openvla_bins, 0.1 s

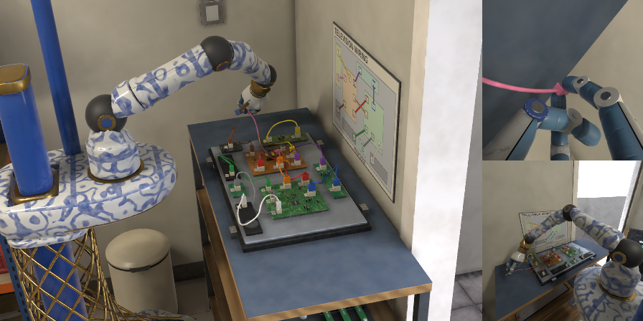R 28 -175 2334, -19 37 91, -31 -90 30, 17, tips 0 28 102, 11 1 149, -10 0 147. Base. Camera 1053, -6 -87 -49

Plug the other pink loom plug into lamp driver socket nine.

130 117 112 126 129 127 3 128 128 128 128 128 128 128 128 128 128 128 128
